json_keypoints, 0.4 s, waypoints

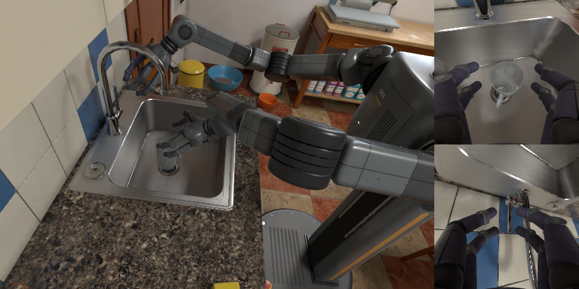R 876 -209 311, 61 32 -72, -46 89 0, 35, tips 22 -27 176, 22 27 176, -22 27 176, -22 -27 176. L 718 -124 151, 74 -20 -64, -25 -97 0, 109, tips 22 64 176, 22 -64 176, -22 -64 176, -22 64 176. Camera 585 567 855, -4 -70 -71, -99 -7 13
{"right": {"points": [802.0, -247.8, 397.3, 888.4, -233.8, 310.8, 862.8, -184.8, 310.8], "thumb": [22.1, -27.5, 176.1], "index": [22.1, 27.0, 175.7], "middle": [-22.1, 27.0, 175.7], "ring": [-22.1, -27.1, 175.7]}, "left": {"points": [629.1, -100.2, 228.4, 701.5, -186.0, 151.3, 734.2, -61.5, 150.9], "thumb": [22.1, 64.0, 176.0], "index": [22.1, -63.9, 176.4], "middle": [-22.1, -63.9, 176.4], "ring": [-22.1, 64.0, 176.3]}}

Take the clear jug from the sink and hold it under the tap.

{"right": {"points": [802.3, -248.0, 396.9, 888.7, -233.8, 310.4, 863.2, -185.0, 310.4], "index": [22.1, 26.8, 176.4], "middle": [-22.1, 26.8, 176.4], "ring": [-22.1, -26.9, 176.4]}, "left": {"points": [645.0, -103.8, 169.7, 717.2, -189.8, 92.5, 750.1, -64.7, 92.3], "thumb": [22.1, 64.9, 176.7], "index": [22.1, -64.3, 176.3], "middle": [-22.1, -64.3, 176.3], "ring": [-22.1, 64.4, 176.3]}}
